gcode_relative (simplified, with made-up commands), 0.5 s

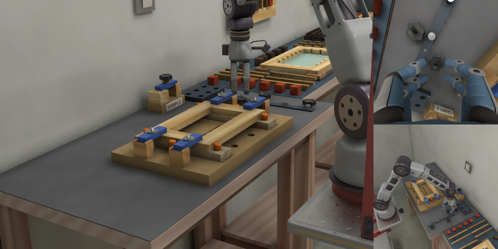R 797 -273 26, 1 0 -100, -51 86 0, 36, tips 19 -26 146, 18 26 146, -18 26 147, -18 -26 147. Base. Camera -60 1215 531, 55 -77 -34, -82 -57 -5

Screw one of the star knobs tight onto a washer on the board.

G91 G1 X-0.5 Y1.0 Z-29.4 A-0.4 B0.3 C9.8 S36.4
